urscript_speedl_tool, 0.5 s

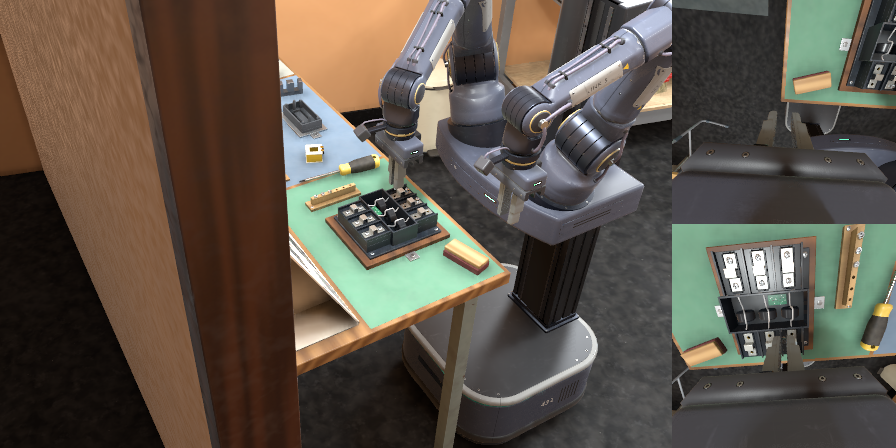R 125 951 1277, -1 100 0, -49 -1 87, 8. L 323 888 1090, 0 100 0, -47 0 88, 20. Base. Camera 1915, 0 64 77, 100 0 0

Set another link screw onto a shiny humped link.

speedl(in_tool([-0.074, -0.124, 0.040, 0.00, 0.00, 0.00]), a=5) # right
rq_move(255) # right
speedl(in_tool([0.001, -0.001, 0.000, 0.00, 0.00, 0.00]), a=5) # left
rq_move(208) # left
set_base([0.000, 0.000, 0.000])
